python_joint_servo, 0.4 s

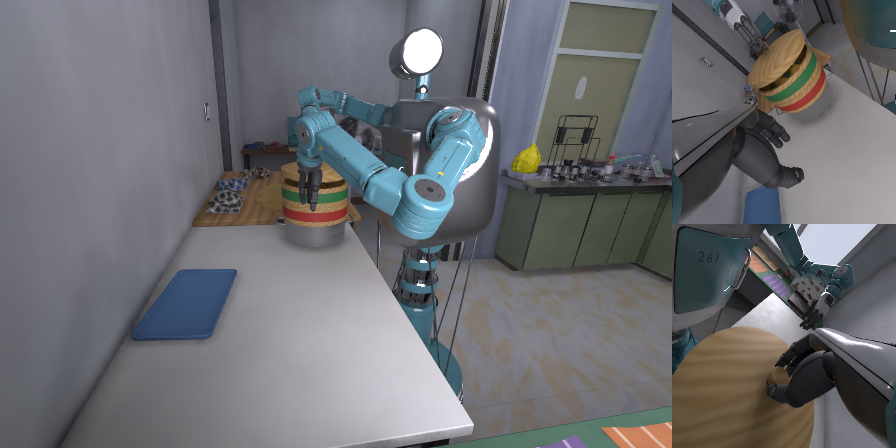R joints 121 64 -101 125 122 -60 -30, 368 -168 1086, 0 0 -100, 7 100 0, 23, tips 15 27 124, 22 66 126, 4 64 125. L joints 61 49 -42 116 93 -83 -25, 420 162 1018, 0 0 -100, -14 99 0, 45, tips 15 -17 124, 21 -77 126, 4 -77 125. Torso joints 304. Base. Camera 512 987 1274, -18 -92 -36, -98 18 3
right.servo_j([2.115, 1.117, -1.767, 2.175, 2.133, -1.044, -0.530])
right.gripper.move(0.023)
right.move_thumb(0.015, 0.027, 0.124)
right.move_index(0.022, 0.066, 0.126)
right.move_middle(0.004, 0.064, 0.125)
left.servo_j([1.072, 0.860, -0.732, 2.030, 1.623, -1.446, -0.438])
left.gripper.move(0.045)
left.move_thumb(0.015, -0.017, 0.124)
left.move_index(0.021, -0.077, 0.126)
left.move_middle(0.004, -0.077, 0.125)
torso.move(0.304)
base.move(0.000, 0.000, 0.000)

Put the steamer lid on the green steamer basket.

right.servo_j([2.077, 1.124, -1.784, 2.191, 2.093, -1.010, -0.537])
right.gripper.move(0.008)
right.move_thumb(0.017, 0.049, 0.118)
right.move_index(0.021, 0.052, 0.121)
right.move_middle(0.004, 0.058, 0.122)
left.gripper.move(0.044)
left.move_thumb(0.015, -0.017, 0.125)
